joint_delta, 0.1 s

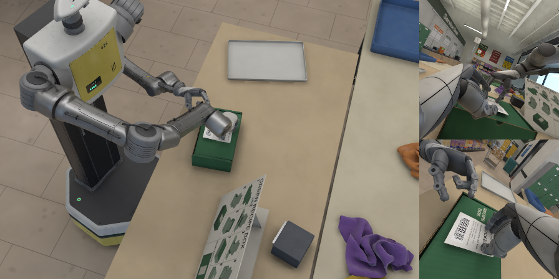R joints 87 10 -99 83 101 -28 -21, 523 228 97, 1 1 -100, -20 98 0, 34, tips 14 26 134, 25 75 135, 7 76 135, -12 77 131. L joints -39 5 -15 128 14 4 43, 403 232 130, 79 -56 -27, -61 -65 -45, 23, tips 14 -23 135, 17 -78 136, 7 -48 80, -11 -43 71. Torso joints 802. Base. Camera 1105 -711 1713, -32 45 -83, 81 58 1

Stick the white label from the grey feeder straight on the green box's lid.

R491494500489505494489502t500502500i500500500m500507503 L472535521540513494525499t500500500i500500500m500500500r500500499
